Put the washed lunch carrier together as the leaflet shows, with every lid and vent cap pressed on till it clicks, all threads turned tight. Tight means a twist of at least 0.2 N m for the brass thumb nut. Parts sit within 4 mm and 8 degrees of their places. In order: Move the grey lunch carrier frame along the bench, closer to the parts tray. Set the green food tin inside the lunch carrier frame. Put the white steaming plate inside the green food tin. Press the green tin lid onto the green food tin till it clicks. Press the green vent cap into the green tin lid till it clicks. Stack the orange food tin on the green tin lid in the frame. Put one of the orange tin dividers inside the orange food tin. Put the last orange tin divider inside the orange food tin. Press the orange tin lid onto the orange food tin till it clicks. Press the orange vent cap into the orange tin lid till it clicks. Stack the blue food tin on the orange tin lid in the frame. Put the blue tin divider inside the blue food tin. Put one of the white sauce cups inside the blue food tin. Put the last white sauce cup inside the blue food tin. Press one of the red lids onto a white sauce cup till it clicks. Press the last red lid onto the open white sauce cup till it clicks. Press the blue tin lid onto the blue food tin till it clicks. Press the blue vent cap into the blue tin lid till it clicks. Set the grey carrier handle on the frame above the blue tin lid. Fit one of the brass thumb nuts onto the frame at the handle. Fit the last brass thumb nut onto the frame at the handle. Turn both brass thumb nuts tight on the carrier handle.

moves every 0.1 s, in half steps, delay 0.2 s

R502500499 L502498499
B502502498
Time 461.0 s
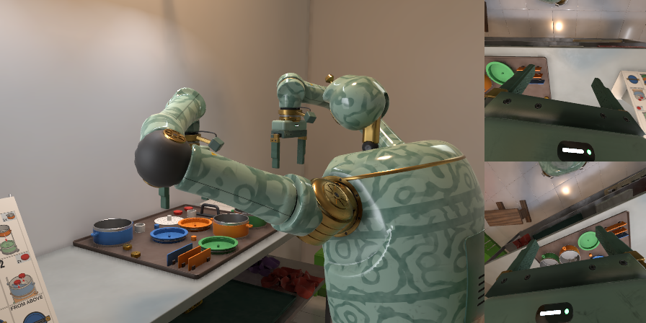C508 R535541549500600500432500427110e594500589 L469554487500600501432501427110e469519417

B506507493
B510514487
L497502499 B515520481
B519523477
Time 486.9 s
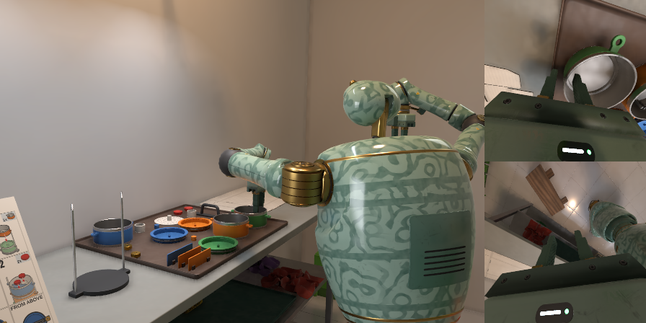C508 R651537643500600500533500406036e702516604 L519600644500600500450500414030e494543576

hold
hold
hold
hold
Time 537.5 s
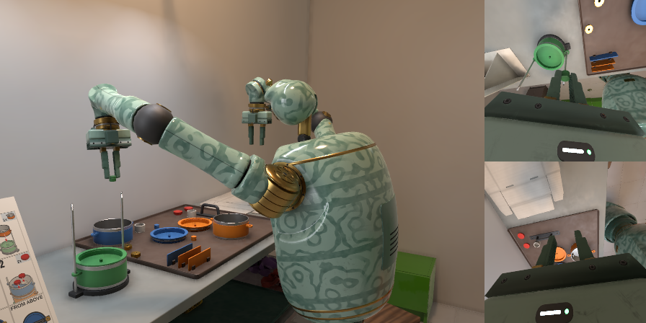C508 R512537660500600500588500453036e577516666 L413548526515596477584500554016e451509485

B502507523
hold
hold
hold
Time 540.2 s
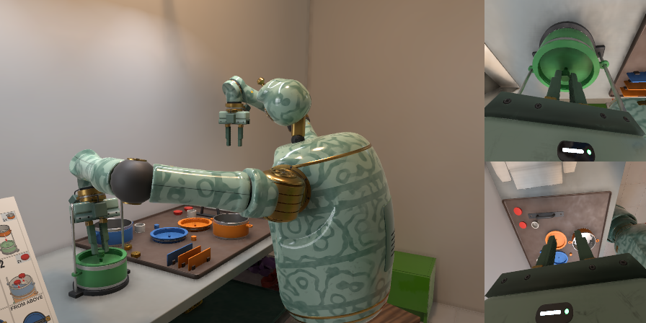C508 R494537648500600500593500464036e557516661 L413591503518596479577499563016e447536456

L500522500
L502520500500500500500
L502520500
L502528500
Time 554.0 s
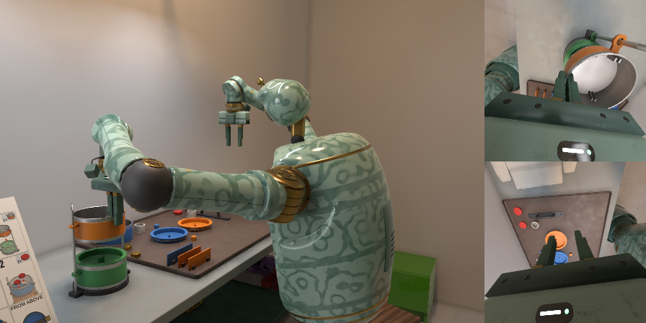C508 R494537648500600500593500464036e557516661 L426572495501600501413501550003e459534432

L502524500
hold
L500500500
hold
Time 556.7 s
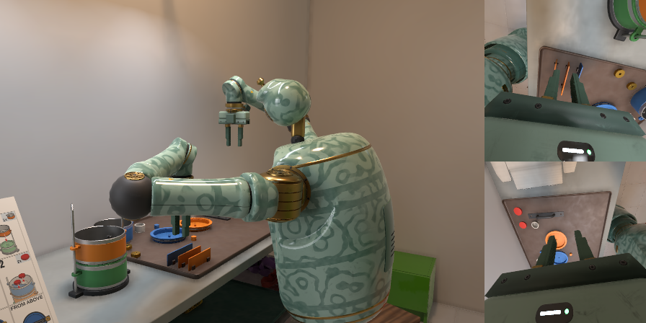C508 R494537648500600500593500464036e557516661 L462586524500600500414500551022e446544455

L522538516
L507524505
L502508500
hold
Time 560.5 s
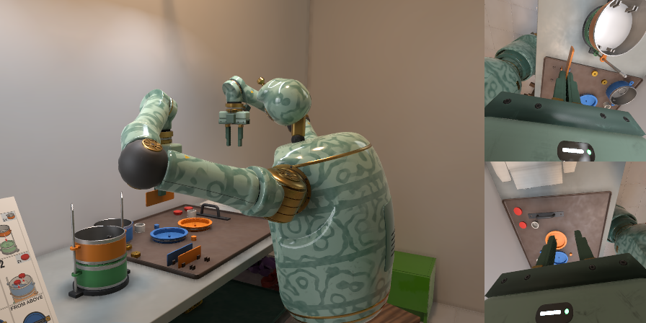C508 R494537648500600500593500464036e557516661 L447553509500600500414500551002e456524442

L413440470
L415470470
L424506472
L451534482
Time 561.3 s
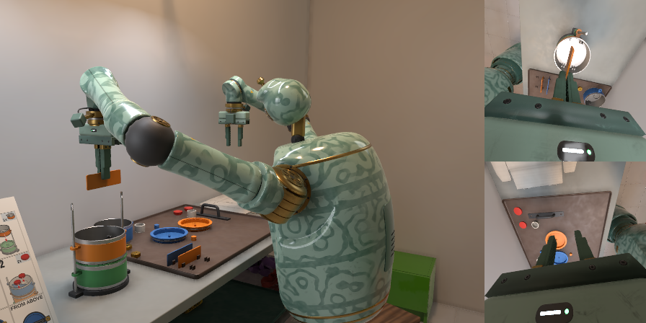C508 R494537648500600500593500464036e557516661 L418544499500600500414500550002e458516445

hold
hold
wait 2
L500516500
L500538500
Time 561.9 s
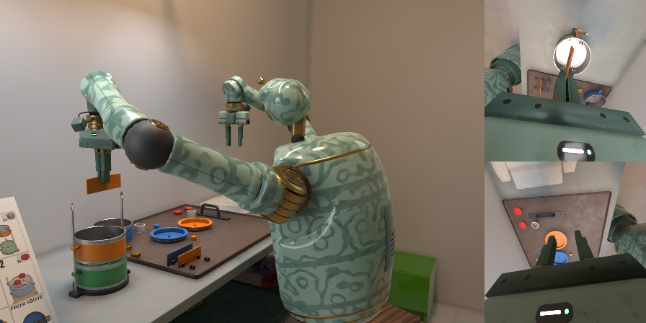C508 R494537648500600500593500464036e557516661 L418545499500600500413500550002e457516444

L500560498
L502578498502502500500
L502582500
L500576500
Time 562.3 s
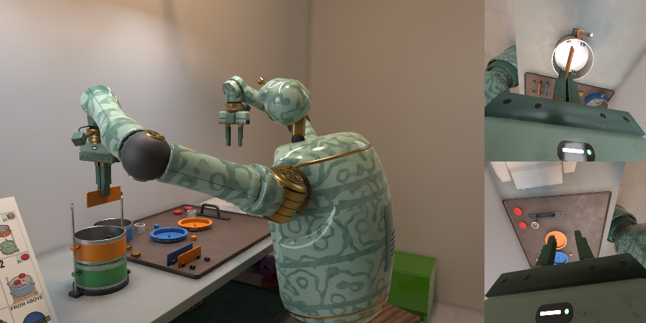C508 R494537648500600500593500464036e557516661 L418555499500600500414500550002e456521443

L500556500500502502500
L502534500
L502516500
hold
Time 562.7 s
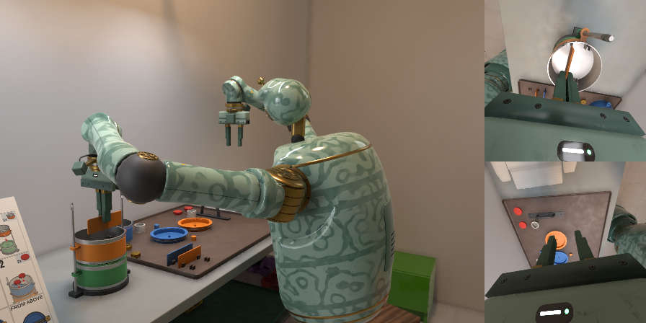C508 R494537648500600500593500464036e557516661 L417570499500600500414499552002e455531439

hold
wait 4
L502500500
L502506500
L500510500
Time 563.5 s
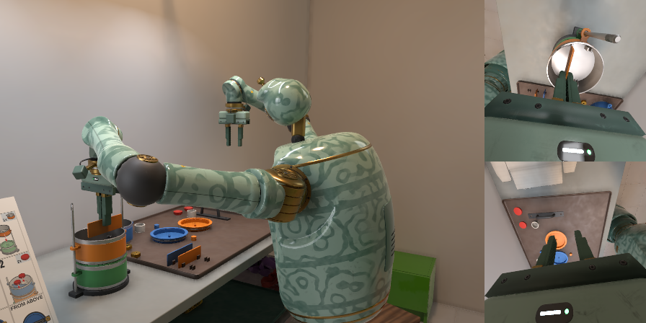C508 R494537648500600500593500464036e557516661 L417571499500600501414499551002e455532439

L500510500
L502510500500498498500
L502510500
L502510500
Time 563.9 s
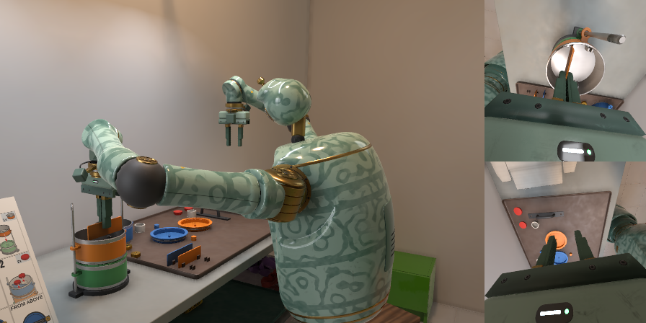C508 R494537648500600500593500464036e557516661 L417573499500600500414499552002e455533439

L502510500
L500510500
L500510500
L502510500
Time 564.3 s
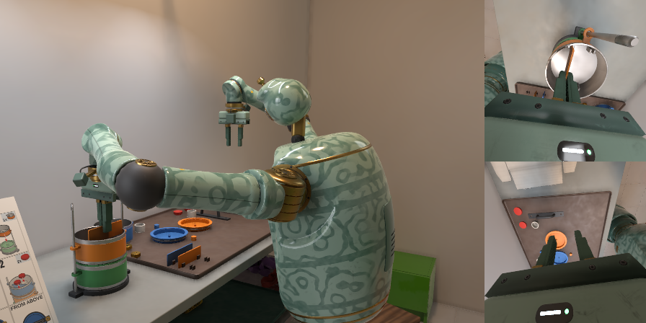C508 R494537648500600500593500464036e557516661 L418576499501600500414500551002e455535438

L502510500
L500508500
L500508500
L502510500
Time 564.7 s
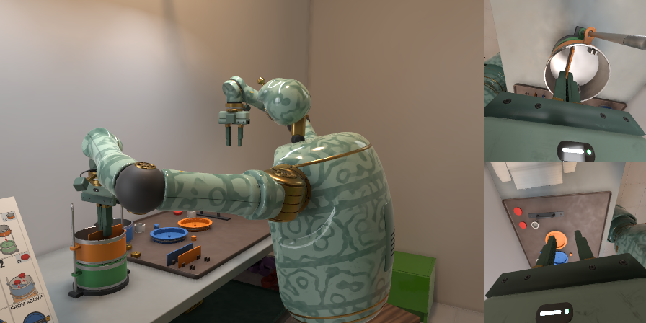C508 R494537648500600500593500464036e557516661 L418578499501600500414500551002e455536438

L502510500
L502510498
L502510498
L500510500
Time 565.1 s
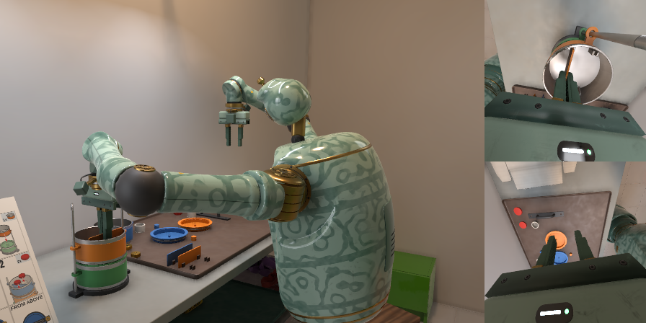C508 R494537648500600500593500464036e557516661 L417580499500600500414500551002e455537438

L500510500
L502510500
L502510500
L502510500
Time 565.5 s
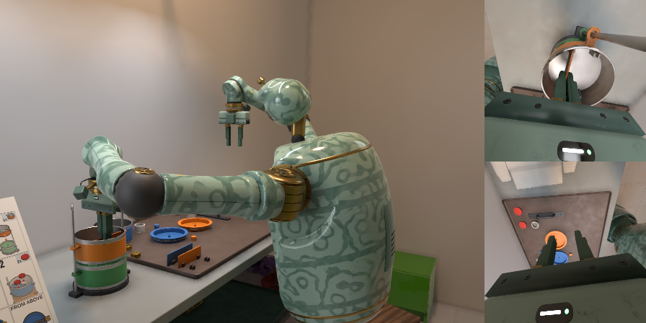C508 R494537648500600500593500464036e557516661 L417583499500600500414500551002e455538438

L502510500
L500510500
L500506500
hold
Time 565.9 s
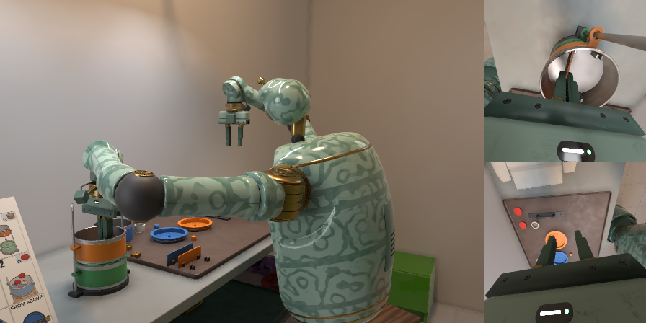C508 R494537648500600500593500464036e557516661 L417585499500600500414500551002e455540437

hold
L502500500502500500512
hold
hold
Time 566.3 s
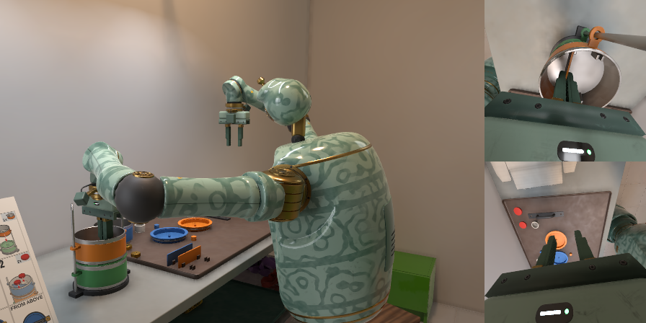C508 R494537648500600500593500464036e557516661 L417586499500600500414500551002e454540437

hold
hold
hold
hold
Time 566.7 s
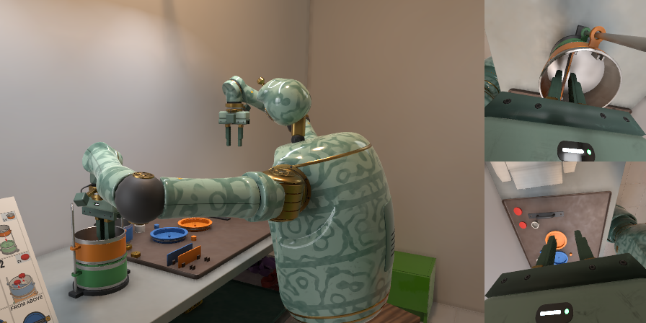C508 R494537648500600500593500464036e557516661 L417586499501600501414500551014e455540437

hold
hold
hold
hold
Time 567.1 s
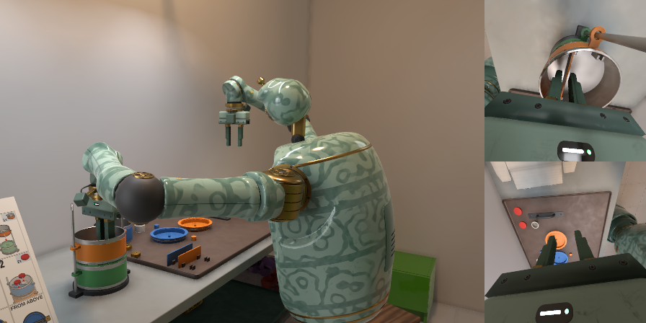C508 R494537648500600500593500464036e557516661 L417586499501600501414500551014e455540437

hold
hold
L500476500
L502450500
L505424503
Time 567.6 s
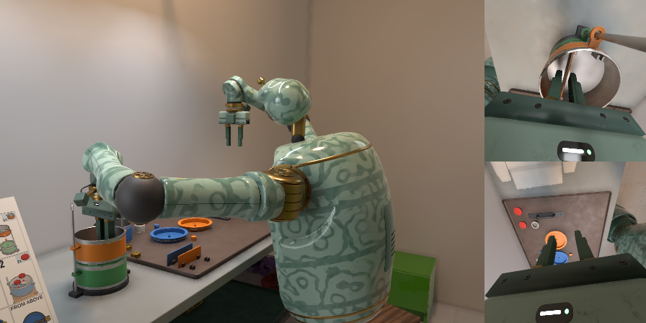C508 R494537648500600500593500464036e557516661 L417586499501600501414500551014e455540437

L510412506500504500508
L517430513500520500500
L527458519498538500500
L527484521498552500500
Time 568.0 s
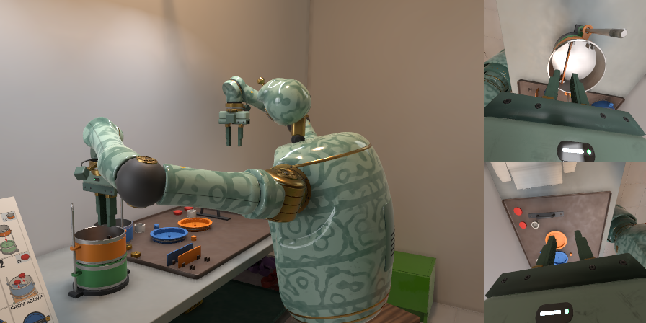C508 R494537648500600500593500464036e557516661 L419569500500600501416500554022e455533439

L525498519500560500500
L527506521502564500500
L530510522500564500500
L532516524500564500500
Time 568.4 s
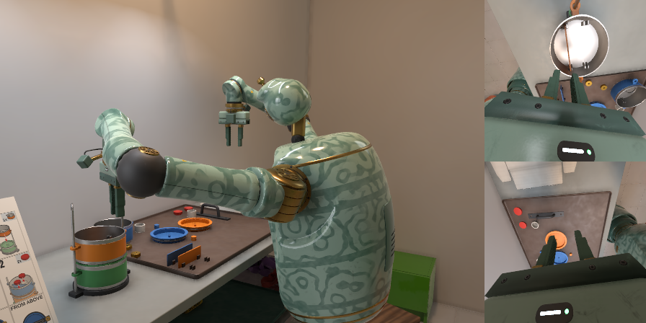C508 R494537648500600500593500464036e557516661 L424567505500600500444500583022e455529441

L534518525500564500500
L534518525500562500500
L534520525500564500500
L534520525502564498500
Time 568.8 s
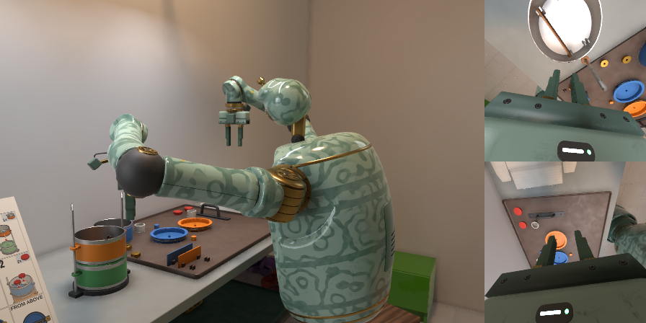C508 R494537648500600500593500464036e557516661 L431570510500600500490500599022e454529442

L534520525502564498500
L534520525500562500500
L535520527500562500500
L533520528502562500500
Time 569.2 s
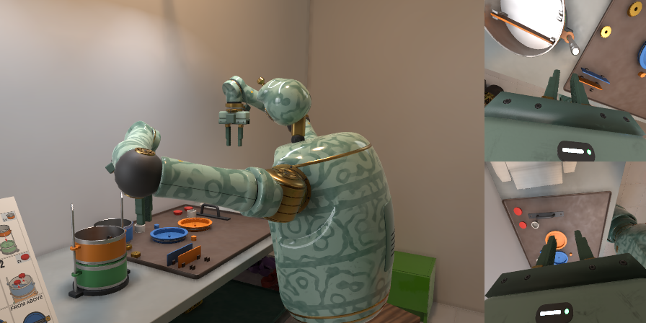C508 R494537648500600500593500464036e557516661 L439575516500600500538500592022e452530445

L532520526502562500500
L534520525500564500500
L534518525500564500500
L534520525500562500500
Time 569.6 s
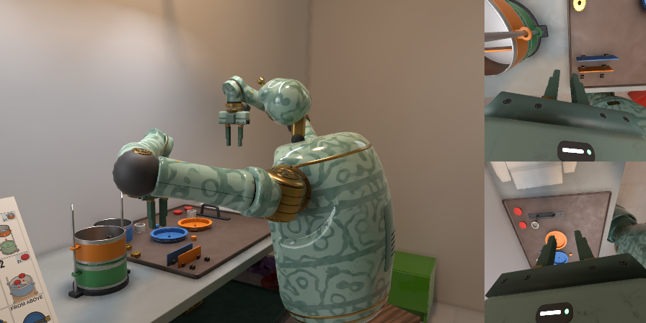C508 R494537648500600500593500464036e557516661 L446580522500600500577500564022e450531449

L534520525500562500500
L534520525502564500500
L534520525502562500500
L534520525500562500500
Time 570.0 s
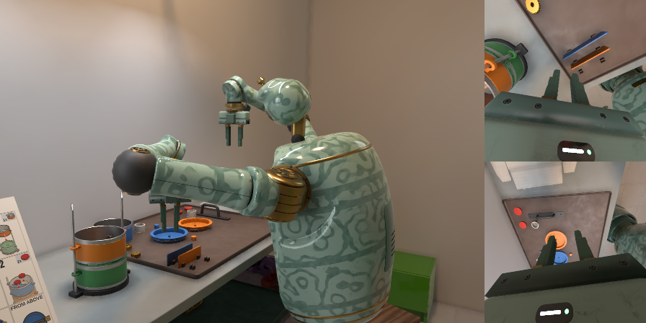C508 R494537648500600500593500464036e557516661 L453584528500600500598500520022e448531455

L532518526500562500500
L532520524500564500500
L529526520500560500500
L520532514502538500500
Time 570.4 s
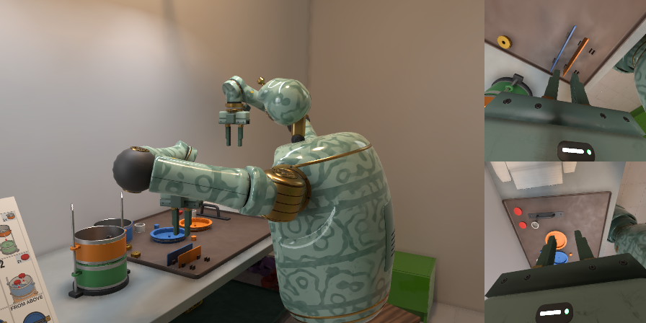C508 R494537648500600500593500464036e557516661 L461589534500600500596501471022e446531461

L512534508502516498500
L507522503
L502508502500500500500
hold
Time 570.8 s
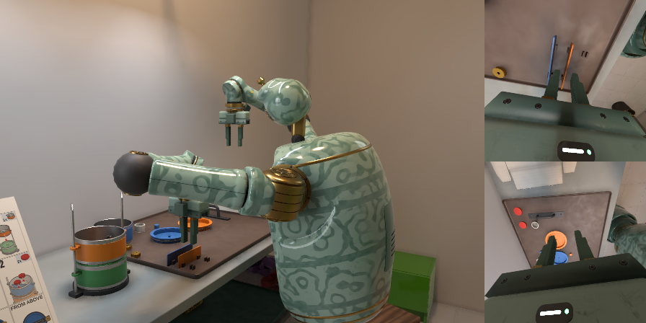C508 R494537648500600500593500464036e557516661 L464596536501600500586500449022e445534466

hold
hold
L502516500
L504534499500498502500
L504538499
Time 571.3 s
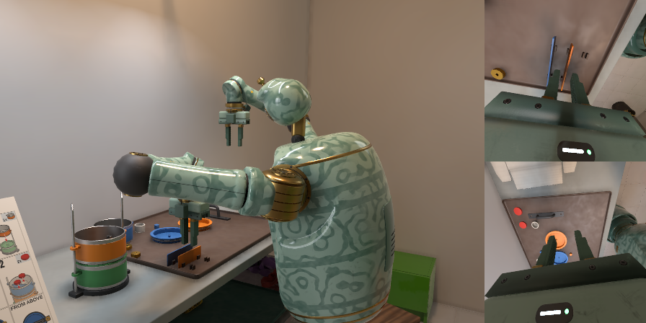C508 R494537648500600500593500464036e557516661 L464597537500600501586500449022e445534467

L502532500
L502520500
hold
hold
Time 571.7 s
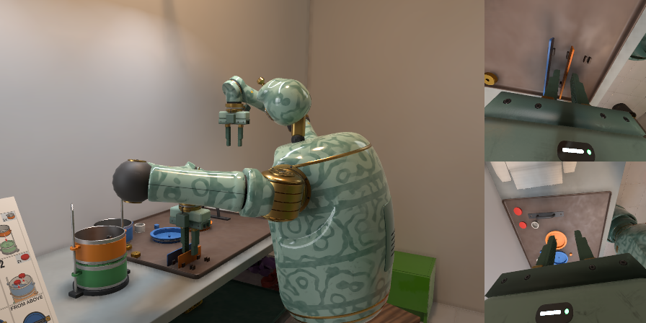C508 R494537648500600500593500464036e557516661 L465604537500600501586501450022e444539468

L502498498500500500478
hold
L500498500
hold
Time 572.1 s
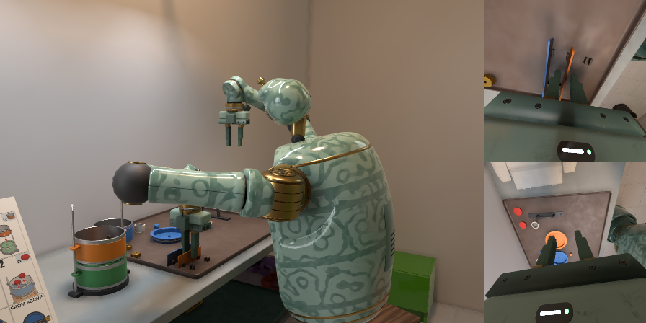C508 R494537648500600500593500464036e557516661 L465605537499600501586501450004e444539468

hold
hold
L500472498
L495444497
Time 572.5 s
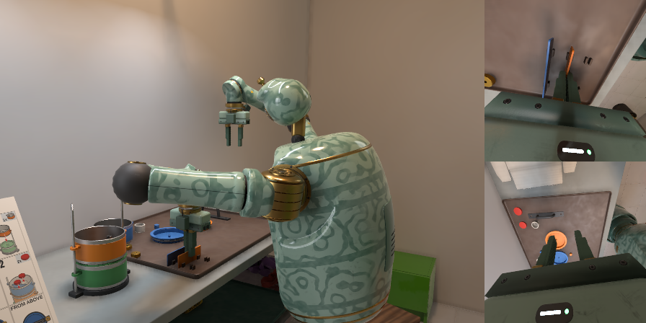C508 R494537648500600500593500464036e557516661 L465605537500600501586501450002e444539468

L486418491
L472404484
L456404475
L446410469
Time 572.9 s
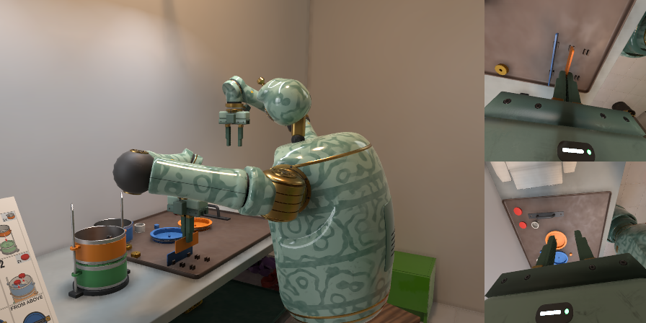C508 R494537648500600500593500464036e557516661 L462591535499600501586501449002e445533465

L439414464
L434416463498500500500
L434418461
L434418461
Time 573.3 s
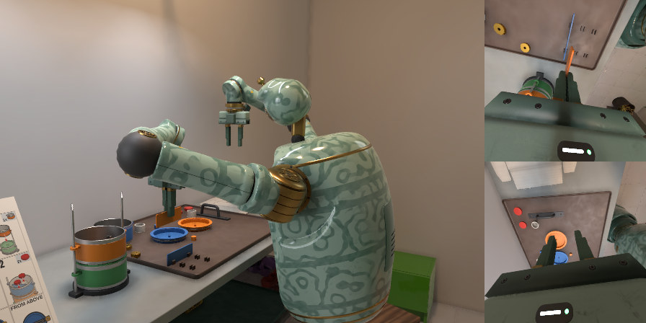C508 R494537648500600500593500464036e557516661 L450571528500600501586501449002e450522456

L434418461
L432418462
L433418464
L434418463498498500500
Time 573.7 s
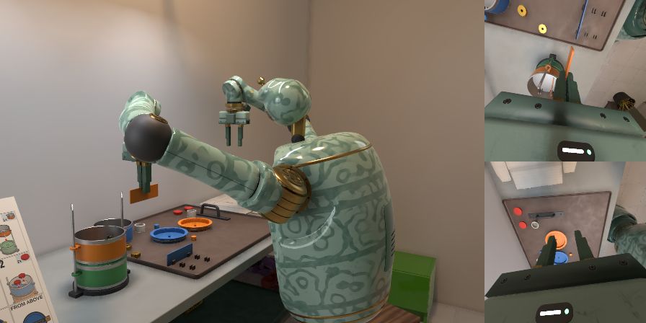C508 R494537648500600500593500464036e557516661 L435553520500600501586500449002e456514451

L434418461
L432422462
L427440459
L430472460
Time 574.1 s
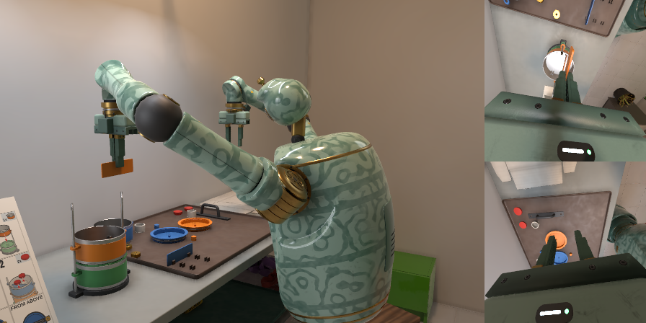C508 R494537648500600500593500464036e557516661 L421535512501600501586500450002e460504454

L451530474
L479580488
L493578495
L500552500
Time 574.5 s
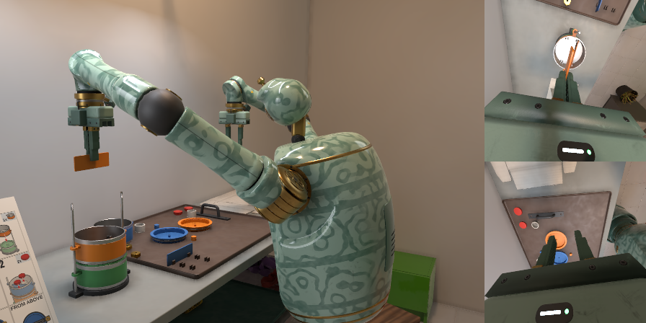C508 R494537648500600500593500464036e557516661 L409535505500600501586500450002e460502459

L502526502
hold
hold
hold
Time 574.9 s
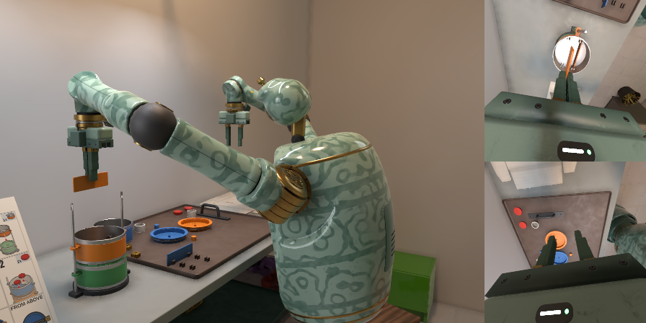C508 R494537648500600500593500464036e557516661 L408545505500600501587500450002e457508454

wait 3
L502516500
L502538500500502500500
L500560500
L502576502
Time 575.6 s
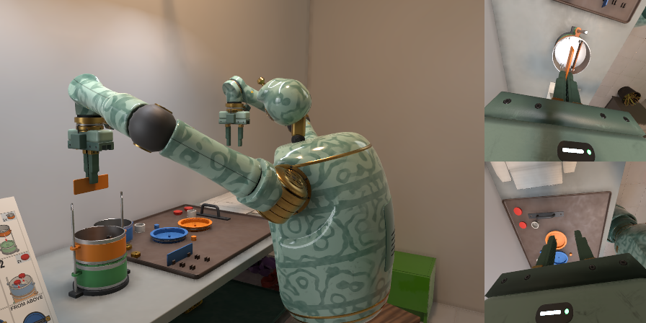C508 R494537648500600500593500464036e557516661 L409548505500600500586500450002e457509454

L503580503
L503574503
L502556502502502500500
L502534500
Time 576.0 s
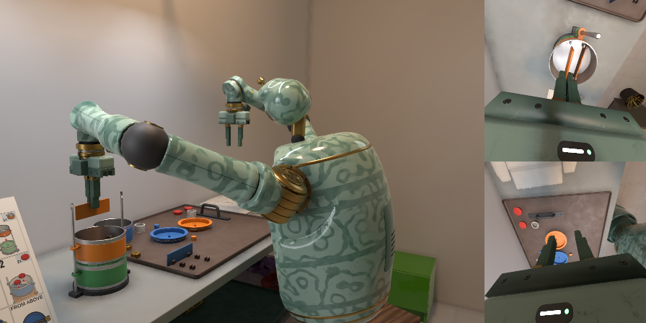C508 R494537648500600500593500464036e557516661 L409564506500600500586500449002e454518450

L502516500
hold
hold
hold
